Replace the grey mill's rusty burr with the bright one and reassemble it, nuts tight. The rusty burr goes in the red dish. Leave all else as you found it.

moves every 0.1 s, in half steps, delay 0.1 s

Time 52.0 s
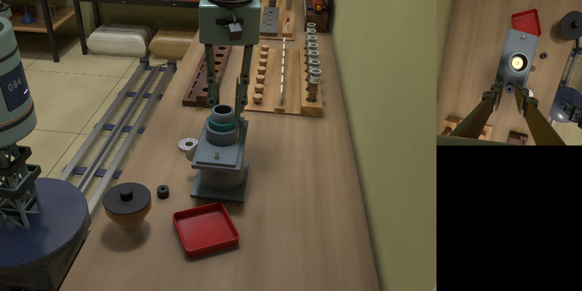C535 R510622462500600500401500511034e431459501

R500500500500586500500
R500500500500586500500
R500500500500584500500
R500500500500584500500
R500500500500586500500
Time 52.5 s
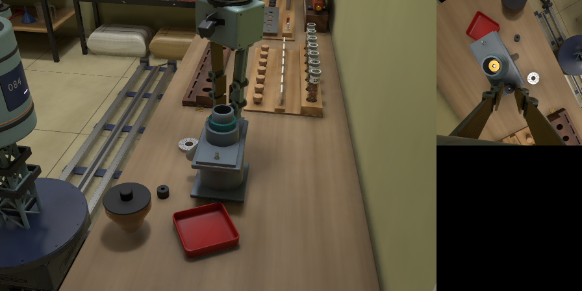C535 R510622462500600500436500577034e431459501

R500500500500586500500
R500500500500584500500
R500500502500584500500
R500500502500584500500
R500500500500586500500
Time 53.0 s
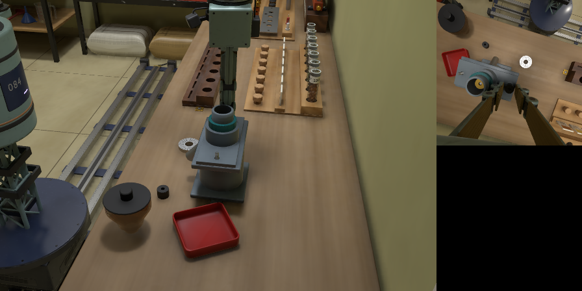C535 R510622462500600500508500600034e431459501

R500500498500586500500
R500500500502584500500
R500500500502584500500
R500500500500586500500
R500500500500586500500
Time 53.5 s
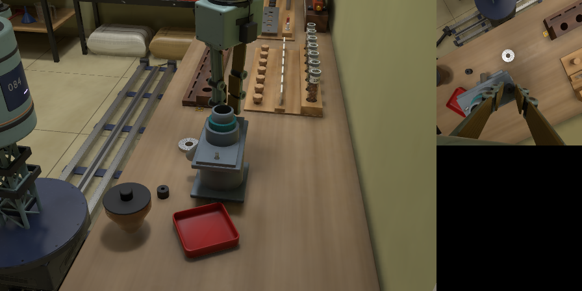C535 R510622462500600500575500566034e431459501

R500500500500584500500
R500500500500584500500
R500500500500584500500
R500500500500586500500
R500500500500586500500
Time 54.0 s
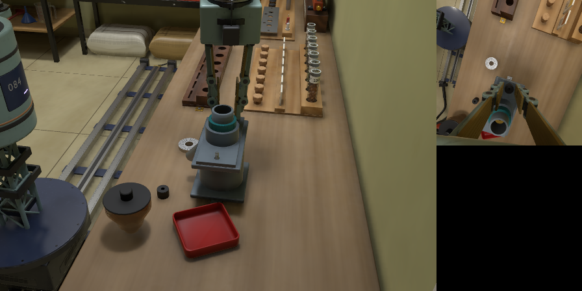C535 R510622462500600500600500495034e431459501

R500500500500584500500
R500500500500584500500
R500500500500586500500
R500500500500586500500
R500500500500584500500
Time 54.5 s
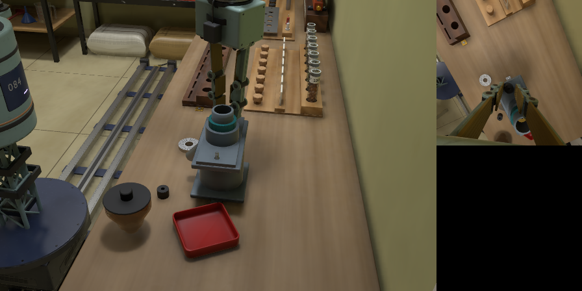C535 R510622462500600500568500427034e431459501

R500500500500584500500
R500500500500586500500
R500500500500586500500
R500500500500578500500
R500500500500550500500
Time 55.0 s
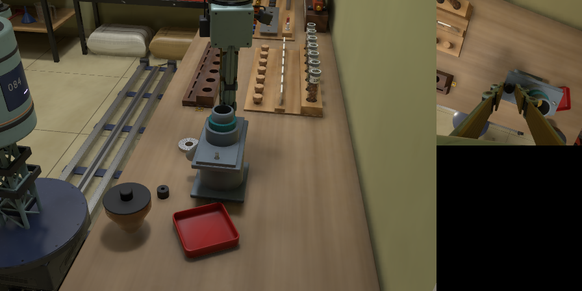C535 R510622462500600500497500400034e431459501

R500500500500520500500
hold
R500500500500498500466
hold
hold
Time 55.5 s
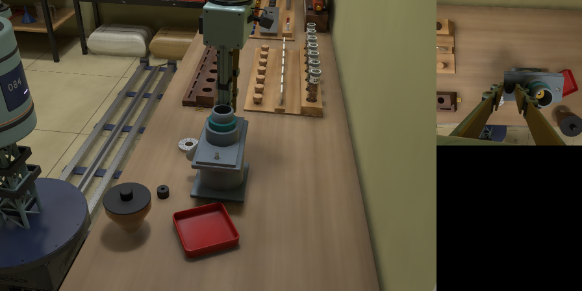C535 R510622462500600500475500403034e431459501

hold
hold
hold
hold
hold
R500500500500466500500
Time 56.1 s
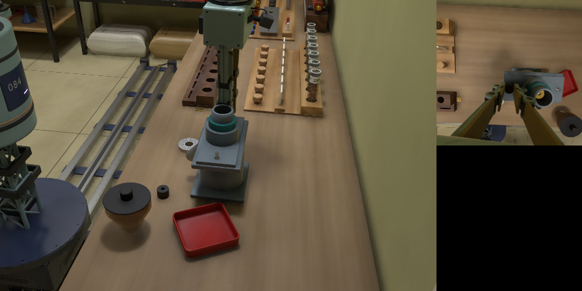C535 R510622462500600500475500403024e431459501

R500500500500432500500
R500500500500416500500
R500500500500416500500
R500500500500414500500
R500500500500414500500
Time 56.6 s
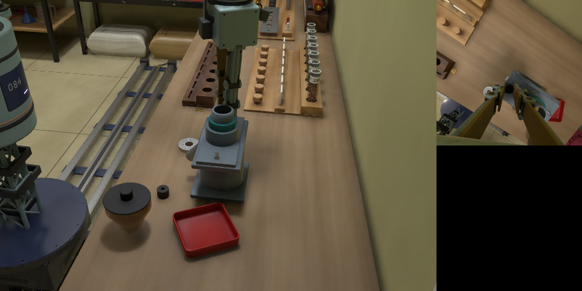C535 R510622462500600500536500407024e431459501

R500500500500416500500
R500500500500416500500
R500500500500414500500
R500500500500414500500
R500500500500414500500
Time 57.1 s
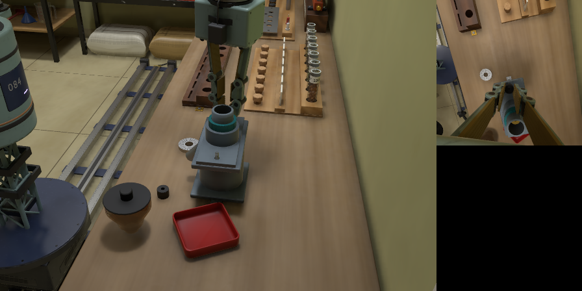C535 R510622462500600500591500458024e431459501

R500500500500414500500
R502500500500416500500
R502500500500416500500
R502500500500414500500
R502500500500414500500
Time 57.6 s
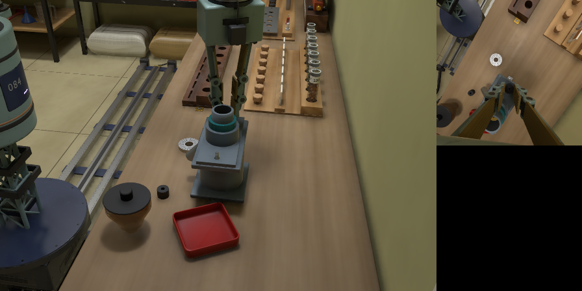C535 R510622462500600500594500533024e431459501

R502500500500416500500
R502500500500416500500
R502500500500414500500
R502500500500414500500
R502500500500416500500
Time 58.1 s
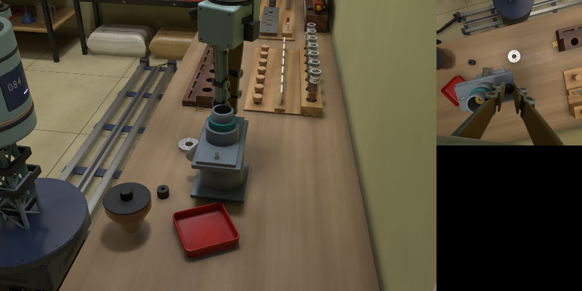C535 R510622462500600500544500590024e431459501

R502500500500416500500
R502500500500414500500
R502500500500414500500
R502500500500416500500
R502500500500414500500
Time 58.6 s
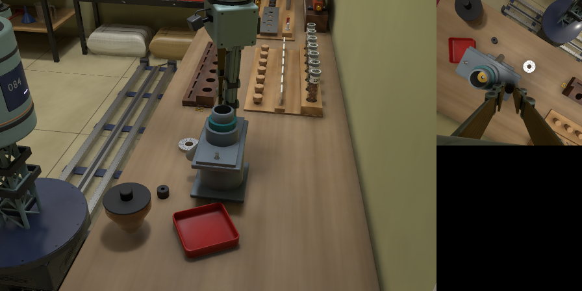C535 R510622462500600500469500595024e431459501

R502500500500414500500
R502500500500414500500
R502500500502416500500
R502500500502416500500
R502500500500416500500
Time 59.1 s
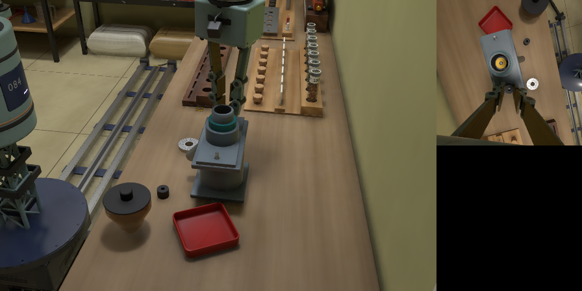C535 R510622462500600500412500547024e431459501

R502500500500414500500
R502500500500414500500
R502500500500414500500
R502500500500416500500
R500502500500414500500
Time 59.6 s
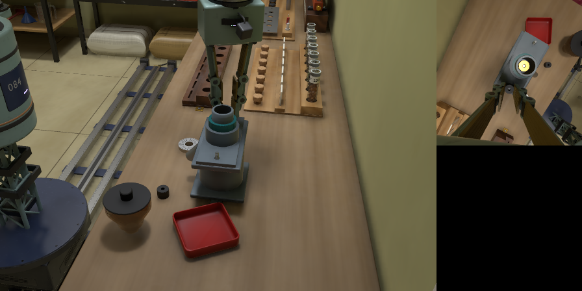C535 R510622462500600500404500472024e431459501

R500502500500414500500
R500502500500420500510
R500502500500450500500
hold
R500500500500498500500
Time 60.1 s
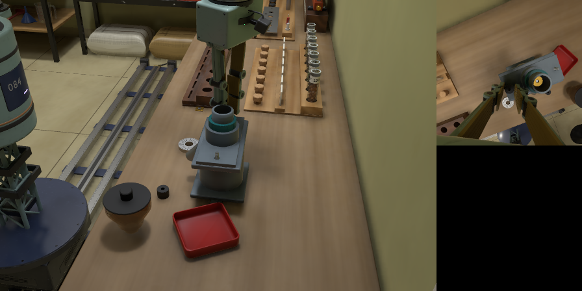C535 R510622462500600500438500422035e431459501

hold
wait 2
R500500500500534500500
R500500500500568500500
R500500500500586500500
R500500500500586500500
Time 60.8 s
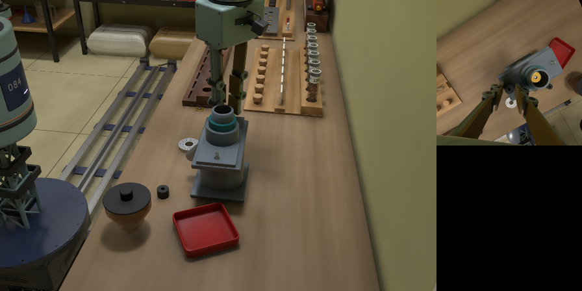C535 R510622462500600500421500438034e431459501

R500500500500586500500
R500500500500586500500
R500500500500584500500
R500500500500584500500
R500500500500586500500
